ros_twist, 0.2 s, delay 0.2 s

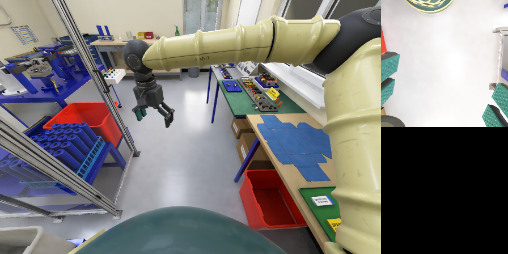R 458 283 1125, 0 0 -100, 0 100 0, 112. Base. Head 18 43. Camera 128 26 1459, 69 23 -68, 31 -95 0

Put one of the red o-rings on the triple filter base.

twist: {linear: {x: 0.000, y: 0.000, z: 0.000}, angular: {x: 0.00, y: 0.00, z: 0.00}}
gripper: {position: 0.112}
cmd_vel: {linear: {x: 0.257, y: -0.003}, angular: {z: -0.14}}
head: {pan: 0.00, tilt: 0.00}
